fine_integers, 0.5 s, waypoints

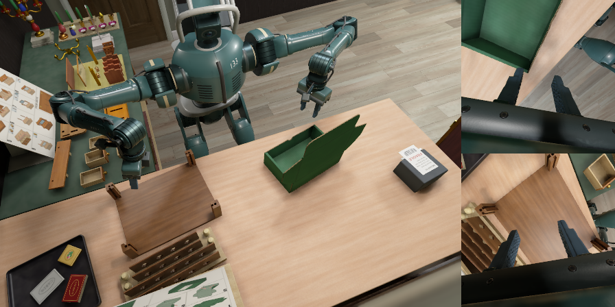R 384 -389 241, -8 -24 -97, -95 31 0, 60. L 339 272 185, 1 0 -100, -93 -36 -1, 45. Base. Camera 913 -260 968, -54 19 -82, 40 92 -5
38361,-38938,24099,17192,-23700,2135,6026,33895,27164,18472,-25861,17738,-173,4512,0,0,0

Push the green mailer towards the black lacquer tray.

38813,-51798,19106,18883,-22435,2413,4884,39879,35040,12107,-24473,19632,-104,6636,0,-16,0
